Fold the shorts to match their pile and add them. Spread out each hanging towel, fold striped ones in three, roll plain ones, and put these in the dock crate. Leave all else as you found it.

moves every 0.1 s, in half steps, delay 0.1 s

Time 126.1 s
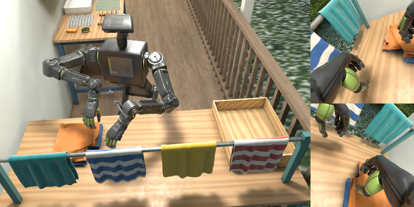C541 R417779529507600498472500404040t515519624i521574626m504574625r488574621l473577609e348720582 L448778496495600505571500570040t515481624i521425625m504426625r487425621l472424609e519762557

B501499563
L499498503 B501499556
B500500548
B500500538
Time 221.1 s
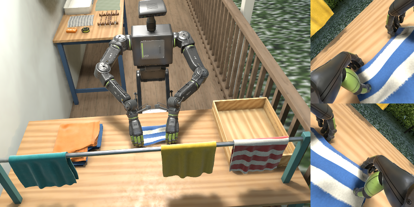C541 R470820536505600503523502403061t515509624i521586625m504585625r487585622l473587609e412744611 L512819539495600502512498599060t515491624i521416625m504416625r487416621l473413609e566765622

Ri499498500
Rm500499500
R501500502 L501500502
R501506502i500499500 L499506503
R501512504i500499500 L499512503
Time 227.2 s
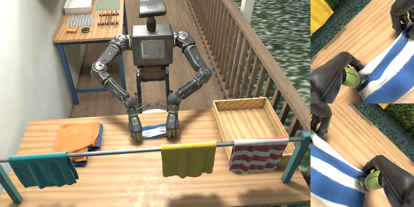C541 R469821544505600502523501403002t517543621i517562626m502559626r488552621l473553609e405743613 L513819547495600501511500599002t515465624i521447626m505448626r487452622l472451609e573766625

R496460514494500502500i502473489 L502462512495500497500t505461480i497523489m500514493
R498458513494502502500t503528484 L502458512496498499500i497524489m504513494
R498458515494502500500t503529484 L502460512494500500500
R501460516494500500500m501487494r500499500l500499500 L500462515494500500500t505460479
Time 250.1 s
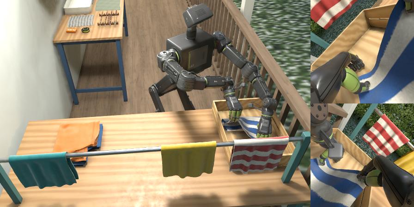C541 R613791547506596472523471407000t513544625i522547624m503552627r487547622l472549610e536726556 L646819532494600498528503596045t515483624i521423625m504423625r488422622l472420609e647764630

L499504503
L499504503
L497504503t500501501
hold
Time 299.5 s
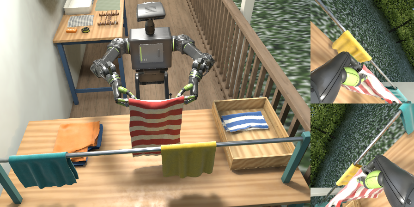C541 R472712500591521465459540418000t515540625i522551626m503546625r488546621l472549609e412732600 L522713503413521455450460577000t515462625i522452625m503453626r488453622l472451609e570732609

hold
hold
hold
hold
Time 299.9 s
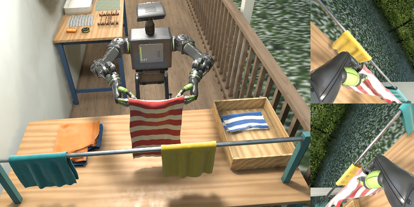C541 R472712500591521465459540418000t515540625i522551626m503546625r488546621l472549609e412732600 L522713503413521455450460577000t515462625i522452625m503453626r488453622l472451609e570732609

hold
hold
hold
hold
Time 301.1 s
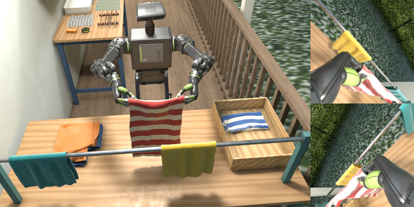C541 R472712500591521465459540418000t515540625i522551626m503546625r488546621l472549609e412732600 L522713503413521455450460577000t515462625i522452625m503453626r488453622l472451609e570732609

hold
hold
hold
hold
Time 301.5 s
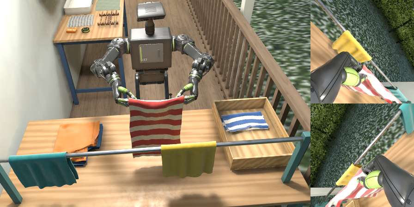C541 R472712500591521465459540418000t515540625i522551626m503546625r488546621l472549609e412732600 L522713503413521455450460577000t515462625i522452625m503453626r488453622l472451609e570732609

hold
hold
hold
hold
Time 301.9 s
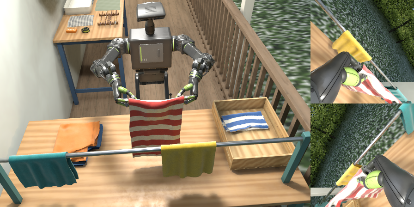C541 R472712500591521465459540418000t515540625i522551626m503546625r488546621l472549609e412732600 L522713503413521455450460577000t515462625i522452625m503453626r488453622l472451609e570732609

hold
R499510504 L499510504
R497526503502500499500 L501524504502500499500
R494544502504500501500 L503542503504498501500
R495552506506500500500 L501552504507498502500
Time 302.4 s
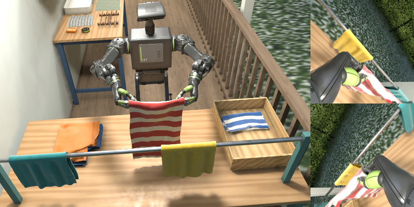C541 R471718500591521465459542419000t515540625i522551626m503546625r488546621l472549609e410735600 L523718504414521454450458576000t515462625i522452625m503453626r488453622l472451609e571735610

R498556513508500500500e480530504 L500556513509500501500e514526506
R496554522511500501500e477526507 L499552523511500501500e524522509
R498548534511500501500 L498548534511500501500
R497544543511500501500 L497544543511500501500
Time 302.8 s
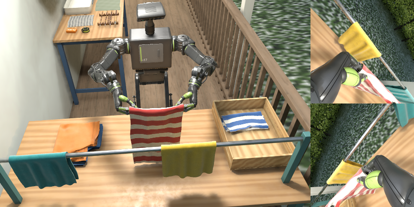C541 R471730504591524467459548422000t515540625i522551626m502546625r488546621l472549609e404742602 L523730507414524456450452572000t515462625i522452625m503453626r488453622l472451609e577741612

R498540549513500500500 L496538549513502500500
R497534551515500502500 L495534552515502500500
R498532553513498502500 L496532554515500500500
R496532554513498500500 L496530554513500500500
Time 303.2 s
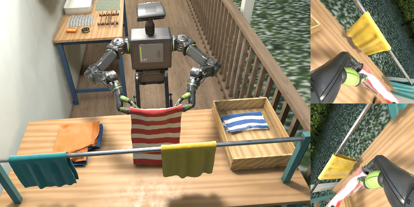C541 R470739515591528469458555427000t515540625i522551626m502546625r488546621l472549609e397747605 L522739518414528458450445567000t515462625i522452625m503453625r488453622l472451609e584745616

R496530554511500501500 L498532553511502501500
R498532553511500501500i497476488e470512518 L498532553511502501500
R499536551513498500500 L497534551511502501500
R496538549513498500500 L496536549513502500500
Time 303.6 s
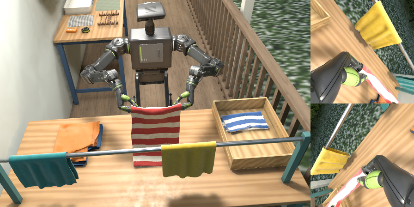C541 R470747526591530471458561432000t515540625i521551626m502546625r488546621l472549609e390750609 L521747529413531461451440563000t515462625i522452625m503453625r488453622l472451609e590750621

R498538547511498501500 L496538547513500500500
R498540547511500501500 L495540545511500501500
R498540547511500501500 L495542545511500501500e519514521
R497540545511498501500 L498542547511500501500e519510521
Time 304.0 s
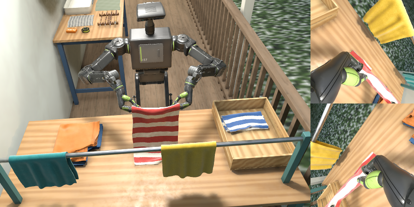C541 R469756536591533474458566437000t515540625i521551626m502546625r488546621l472549609e385754614 L521756539413534463451434557000t515462625i522452625m503453625r488453622l472451609e594753626

R497542545511498501500 L497540545511502501500
R497544545511500501500 L497542545511502501500
R497542543509500501500 L497542545508500500500
R497542545509500501500 L497542545508500500500
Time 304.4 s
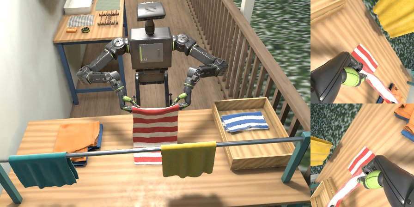C541 R468767547591535477458570443000t515540625i521551626m502546625r488546621l472549609e381758618 L520767550413536466451430552000t515462625i522452625m503453625r488453622l472451609e599756631

R497542545509500501500 L497542545509500501500
R497542545511498501500 L497542545511502501500
R497542545511498501500 L497542545511502501500
R497542545511500501500 L497542545511500501500
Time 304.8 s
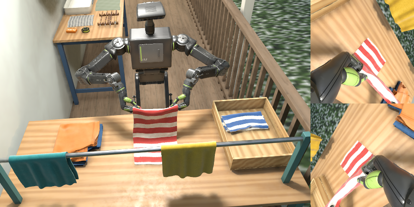C541 R468775555591537480458574447000t515540625i521551626m502546625r488546621l472549609e377761623 L520775558413538469452426547000t515462625i522452625m503453625r488453622l472451609e602760636

R497542545511500501500e483506520 L497542545511500501500
R497542545509500501500 L495540545508500500500
R497540545509500501500 L496540547508500500500
R498542547509500501500 L498540547508500500500e513504523
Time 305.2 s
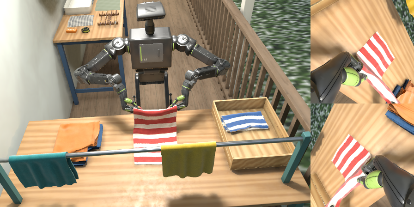C541 R467786566590540482457577453000t515540625i521551626m502546625r488546621l472549609e373763628 L519786569413540472451423541000t515462625i522452625m503453625r488453622l472451609e604762641

R498542547509500501500 L497540545508500500500
R497540545507500502500 L497540545508500500500
R497540545509500501500 L498542547508500500500
R497542545509500501500m503490494 L496540547508500500500
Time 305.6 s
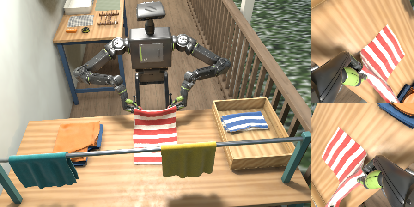C541 R467795576590541484456580458000t515540625i521551626m502546625r488546621l472549609e371765632 L518795579413542474451421536000t515462625i522452625m503453625r488453622l472451609e607764646

R498542547509500501500 L496542547510500499500
R496540547509500501500 L497540545510500499500
R496540547509500501500 L498540547508500500500
R498538547509500501500 L496538549508500500500
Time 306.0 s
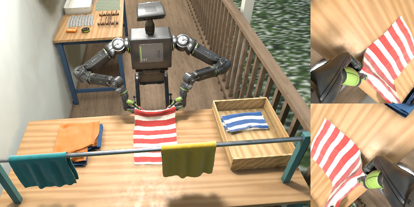C541 R466804584589543487455581463000t515540625i521551626m503547625r488546621l472549609e368768637 L518804587413543476451419531000t515461625i522452625m503453625r488453622l472451609e608766651

R498538549508500504500 L496538549508500500500
R496538549508500504500 L496538549508500498500
R496536549507500502500 L496536549506500498500
R496534549505502503500e493504517 L496534547506498498500
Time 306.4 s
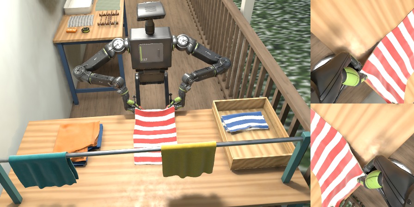C541 R466812595588545489454582468000t515540625i521551626m503547625r488546621l472549609e367770642 L517812598414546478450418527000t515461625i522452625m503453625r488453622l472451609e609769656

R498528540506502505500e493502511 L496526541505498496500
R499518530 L499518530505500496500
R499508517503500501500 L499508517
L500502506
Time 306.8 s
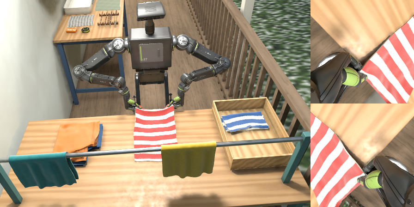C541 R465817601587547489452582470000t515540625i521551626m503547625r488546621l472549609e366770644 L517817604415548479448418524000t515461625i522452625m503453625r488453622l472451609e610770658

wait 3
L500498500
R500500500
L500498500
hold
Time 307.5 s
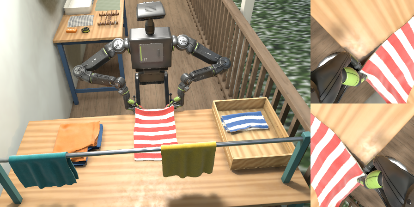C541 R465817601587547489452582470000t515540625i521551626m503547625r488546621l472549609e366770644 L517817604415548480448418524000t515461625i522452625m503453625r488453622l472451609e610770658

R500498500 L500498500
hold
Rt506540478i497476488r500501500 Lt506461479i496522489m502511494
Rt504529486i498485493m502497497r499505501l499505501 L501500502t504472486i498513493m501504496r500495501l499495501
R498500501t501506496i500503499m500510500r500510501l499513501 L503500501t501493496i499496499m501491499r499487501l499487501
R496500501t500489500i499514500m501519502r499521502l500518500 Lt501509499i500485500m500486500r500484500l500482500
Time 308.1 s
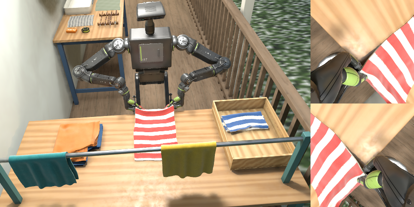C541 R465817601587547489452582470000t515540625i522552626m504548625r487549622l472551610e366770644 L517817604415548480448418524000t514461624i519450625m503452625r487450622l471449610e610770658

R496502501t500486500i499514499m500517501r500517501 L503500501t502513500i503484500m501483500
R496502501t500484501i499513499m501513500r500510499 L505502503t502515501i502485500m501487500r501491499
Rt500493500i500505500m500504499l501504500 Lt500507501i501494500m500494500l501497500
Rt500499500i500501500 Li500499500r500497500l501498500
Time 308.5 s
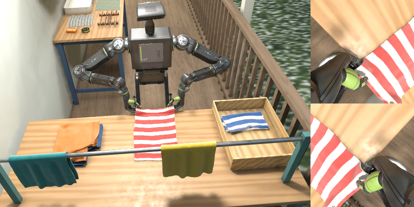C541 R464818601587547489452582470026t515526624i521568625m504567625r487567622l472568609e366770644 L518817604415548480448418524026t515474624i522432625m504434624r488434621l472432609e610769659

Lt500499500
R498498501i500499500m500499500 Lm500499501
Lt500499500i500501500
hold
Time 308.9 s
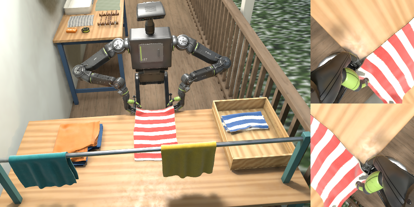C541 R464818601587547489452582470024t515527624i521567625m504566625r487567622l473569610e366770644 L518818604415548480448418524025t515473624i521433625m504434625r488433622l473431609e610769659

R499498503 L503498501
R492500502 L509500501
R484500503 L516500503
R478498503 L522498504
R473496502 L526498504
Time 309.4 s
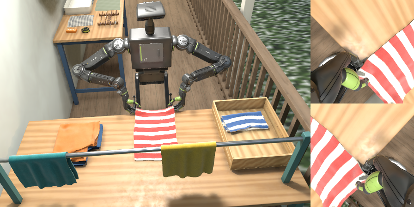C541 R462818601587548489452582470024t515527624i521567625m504566625r487567622l473569610e363768647 L520818604415548480448418524024t515473624i521434625m504434626r488433622l473431609e612767661

R470498499 L528498504
R470498499 L528498504
R472496498 L528496502
R474496498 L525496501
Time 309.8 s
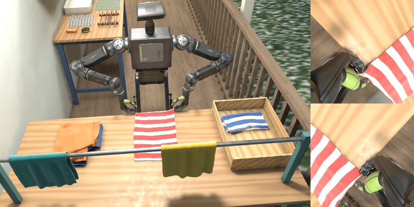C541 R456818601587547489452582470024t515527624i521567625m504566625r487567622l473569610e360763651 L526818605415548480448418524024t515473624i521434625m504433626r488433622l473431609e615763666

R478496496 L521496500
R487496498 L515496500m500500499
hold
hold
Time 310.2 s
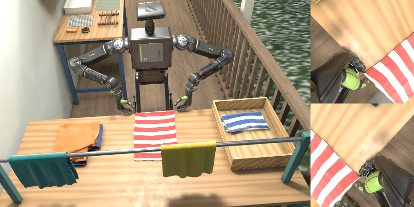C541 R452817600587547489452582470024t515527624i521567625m504566625r487567622l473569610e359760653 L530817605415548480448418524024t515473624i521434625m504433625r488433622l473431609e616760668

R500500500
hold
Lm500500501
hold
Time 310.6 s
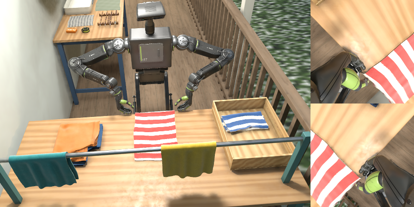C541 R452817600587547489452582470024t515527624i521567625m504566625r487567622l473569610e359760653 L530817605415548480448418524024t515473624i521434625m504433625r488433622l473431609e616760668

hold
hold
hold
hold
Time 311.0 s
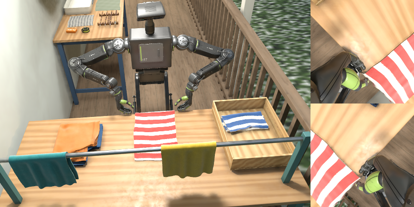C541 R452817600587547489452582470024t515527624i521567625m504566625r487567622l473569610e359760653 L530817605415548480448418524024t515473624i521434625m504434626r488433622l473431609e616760668

hold
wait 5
R493488490497502505500t500498500i500502500m500503500r500502500l500502500 L508488491499498496500t500503500i500497500m500497499r500497500l500497500
R487476477495504510500t500489500i500511500m500511500r500511500l500511500 L516478478497496490500t500511500i500489500m500489499r500489500l500489500
R487462458494506514500 L521466460495494483500m500490500e496492474
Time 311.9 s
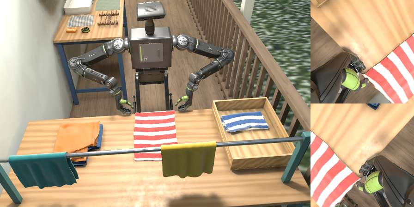C541 R450815598585550487448580470030t515524625i521570625m504570625r487570622l473572610e359760652 L532815603417551478445420524031t515476624i521430625m504430625r488429622l473427610e616759667

R490456447493506519500 L519456448493492479500
R494456441490506522500 L513456441493492477500
R499460444489502524500 L507460443493496477500m500499500
R503468457489494524500 L501470458492506475500
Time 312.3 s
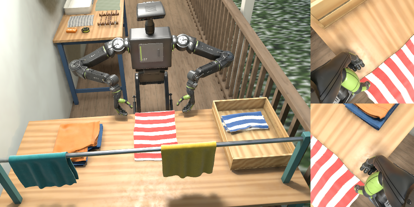C541 R448807585576562481435569467046t515517624i521577625m504577625r487578622l473580610e363762642 L536807590427562471432431525046t515484624i521423625m504423625r488422622l473420609e613760657

R506478473489486524500 L498478473492516473500
R509482481489482526500 L494482481492520473500
R509482482489480526500e525496459 L492482481492518473500
R511482480487480525500e525492461 L492482480492518473500
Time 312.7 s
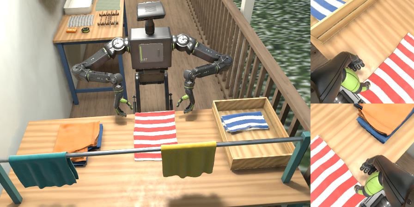C541 R450803580565575484429552453046t515516624i521577625m504577625r487578622l473580610e369762633 L535803585438574476423448538046t515484624i521423625m504423625r488422622l473420609e609761648

R512482479487482525500 L489482478492520473500
R514482479487482527500 L489480478492520473500
R515482481489482526500 L487482479492518473500
R515482481489482524500 L487484479492518473500
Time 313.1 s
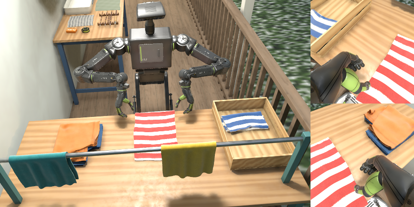C541 R452800575551585485428533439046t515516624i521577625m504577625r487578622l473580610e375761625 L533800580450584479421467552046t515484624i521423625m504423625r488422622l473420609e604761639

R515484481489480524500 L487484477492520473500e475486462
R517486480489480526500 L487484477492520473500
R516486478487482527500 L487486477492518473500
R516488478487482525500 L487488477492518473500
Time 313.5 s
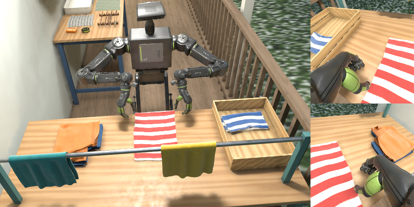C541 R455797569534593484434511426046t515516624i521577625m504577625r487578622l473580610e381760618 L531797574468592480426488566046t515484624i521423625m504423625r488422622l473420609e598758631

R516488478489480524500 L484490476491520471500
R516492478489482526500 L486492475491520471500
R518494476489480524500 L486494475492520475500
R518496471489476520500 L489496472493524479500
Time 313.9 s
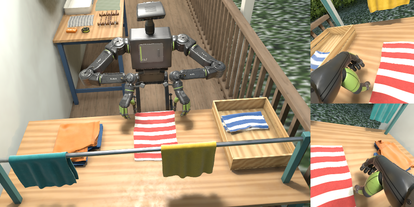C541 R458796563519596480446494416046t515516624i521577625m504577625r487578622l473580610e387758613 L528796568483596478436506577046t515484624i521423625m504423625r488422622l473420609e592757625

R518498469494472514500e508486491 L488498468495528485500
R517500467497470511500e504482492 L486500462498530488500
R518500463497468511500 L486502460499532490500
R517502461499468509500 L486502460500532492500e496486493
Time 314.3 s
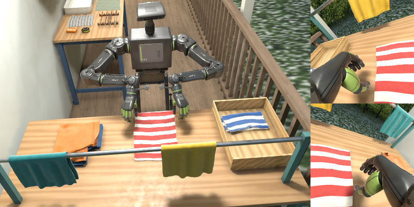C541 R462797555514597482468487406046t515516624i521577625m504577625r487578622l473580610e389755611 L526797559488597480457513589046t515484624i521423625m504423625r488422622l473420609e591755623

R519504461499468509500 L487502458500532492500
R520506458497468509500 L484506457499532490500
R520508458497468509500 L484508455499532490500
R520510456499468509500 L486510454499532490500
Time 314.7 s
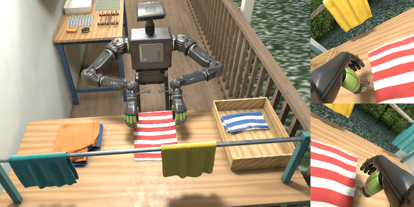C541 R466799546510598484493485401046t515516624i521577625m504577625r487578622l473580610e391754609 L522798549491598483481515597046t515484624i521423625m504423625r488422622l473420609e589753621

R522510456499468509500 L486512454500532492500
R523512453497468509500 L485514452500532492500
R522516456497468509500e525494486 L483514453499532490500
R518514463499474509500 L486512460498526492500
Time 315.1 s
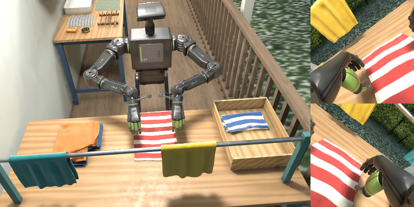C541 R471802536506599486517485403046t515516624i521577625m504577625r487578622l473580610e396753607 L519802538495599485505515599046t515484624i521423625m504423625r488422622l473420609e585752618

R513508475499482504500 L489510472499518496500
R507504489499492503500 L496506489499508498500
R502500499498498501500 L497498499
L499496503498500501500
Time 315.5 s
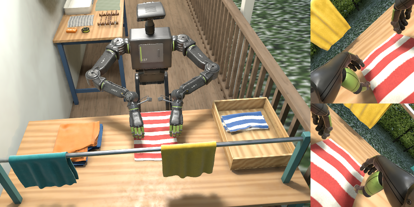C541 R472803533505599486523485404046t515516624i521577625m504577625r487578622l473580610e398752605 L518803536496599485511515598046t515484624i521423625m504423625r488422622l473420609e582753616

hold
hold
hold
B503500500
B513500500
